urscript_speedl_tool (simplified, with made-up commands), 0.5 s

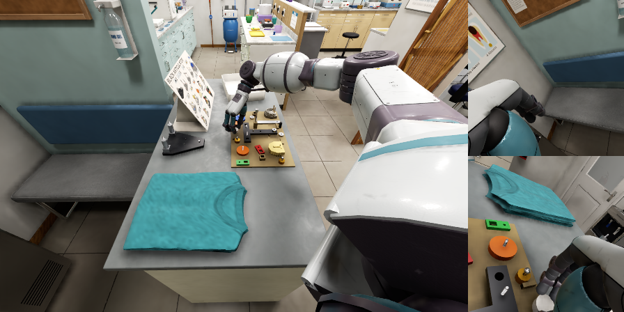R 7 522 706, -3 100 -3, -68 -5 -74, 23, tips 21 36 153, 34 79 155, 8 80 154. L -562 101 207, 0 100 0, 73 0 -68, 119, tips 22 14 152, 30 -130 154, 6 -130 154. Base. Head -47 45. Camera 568, 0 71 70, 100 0 0

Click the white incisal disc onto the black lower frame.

right: speedl(in_tool([-0.036, 0.086, -0.022, -0.01, -0.03, 0.63]), a=5)
right: rq_move(239)
right: set_thumb([0.000, 0.000, 0.000])
right: set_index([0.000, 0.000, 0.000])
right: set_middle([0.000, 0.000, 0.000])
left: speedl(in_tool([0.000, 0.000, 0.000, 0.00, 0.00, 0.00]), a=5)
left: rq_move(0)
left: set_thumb([0.000, 0.000, 0.000])
left: set_index([0.000, 0.000, 0.000])
left: set_middle([0.000, 0.000, 0.000])
set_base([0.000, 0.000, 0.000])
set_head([0.00, 0.00])
